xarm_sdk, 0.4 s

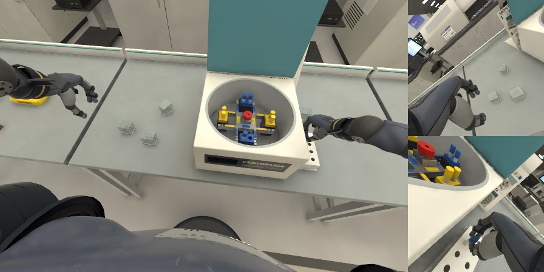R 543 -297 96, 0 -1 -100, 94 34 0, 12, tips 15 32 124, 24 59 125, 6 59 126, -10 40 66, -22 39 60. L 380 420 279, 0 0 -100, -99 -15 0, 44, tips 15 -17 124, 24 -76 126, 7 -76 125, -10 -40 66, -21 -39 59. Base. Camera 117 14 665, 51 11 -85, 21 -98 0
right.set_servo_cartesian([542.7, -297.1, 96.2, -179.7, 0.3, 109.7])
right.set_gripper_position(102)
right.move_thumb(14.9, 32.5, 124.2)
right.move_index(23.7, 59.2, 125.3)
right.move_middle(6.4, 58.8, 125.6)
right.move_ring(-9.8, 40.2, 65.9)
right.move_little(-21.5, 39.3, 59.6)
left.set_servo_cartesian([380.1, 419.6, 278.8, -179.7, 0.2, -81.4])
left.set_gripper_position(385)
left.move_thumb(14.6, -17.4, 124.2)
left.move_index(23.9, -75.9, 125.6)
left.move_middle(6.7, -75.9, 125.2)
left.move_ring(-9.9, -40.1, 66.0)
left.move_little(-21.4, -39.0, 59.5)
base.move(0.0, 0.0, 0.0)

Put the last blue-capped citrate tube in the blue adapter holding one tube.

right.set_servo_cartesian([542.7, -297.2, 96.0, -179.7, 0.3, 109.7])
right.set_gripper_position(0)
right.move_thumb(15.5, 44.9, 120.5)
right.move_index(22.3, 53.0, 122.9)
right.move_middle(6.3, 51.4, 122.8)
right.move_ring(-9.8, 40.2, 60.6)
right.move_little(-20.5, 40.4, 55.3)
left.set_servo_cartesian([380.3, 419.7, 278.6, -179.7, 0.2, -81.4])
left.set_gripper_position(384)
left.move_thumb(14.7, -17.5, 124.2)
left.move_index(23.9, -76.0, 125.9)
left.move_middle(6.6, -75.2, 125.5)
left.move_ring(-9.9, -40.1, 65.7)
left.move_little(-20.7, -39.2, 59.0)
